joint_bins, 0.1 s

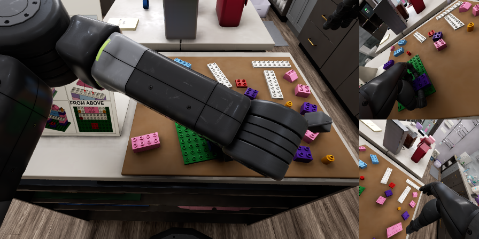R joints 134 63 -85 109 -91 92 -134, 481 -289 224, 0 0 -100, 100 0 0, 96, tips 15 -12 123, 21 106 124, 4 106 125, -13 107 122, -28 104 102. L joints 117 -2 -95 115 73 -100 130, 377 -86 18, -1 -4 -100, -97 -24 2, 19, tips 17 -23 106, 20 -69 107, 6 -45 62, -10 -43 56, -22 -42 51. Torso joints 166. Base. Head 2 42. Camera 170 0 386, 60 3 -80, 3 -100 -1

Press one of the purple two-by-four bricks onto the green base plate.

128 128 128 128 128 128 128 255 128 128 128 128 128 128 128 128 128 128 128 128 128 128 128 128 128 128 128 129 128 128 56 128 128 128 128 128 128 128 128 128 128 128 128 128 128 128 128 128 128 128 128 128
